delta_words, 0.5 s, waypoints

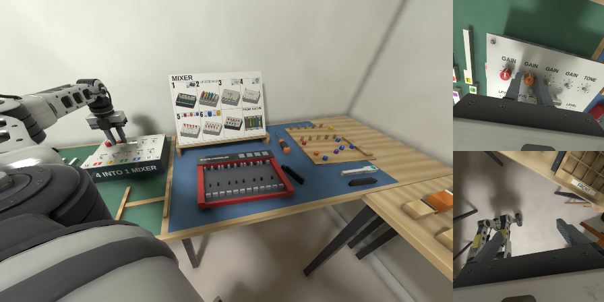R 474 208 -155, 0 100 0, 77 0 -64, 110. L -448 349 526, 0 100 0, 98 0 22, 29. Base. Head 40 37. Camera 455, 0 61 80, 100 0 0

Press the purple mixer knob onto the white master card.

R right 0 L right 31 up 29 near 16 cw 4 open 2 B500500500
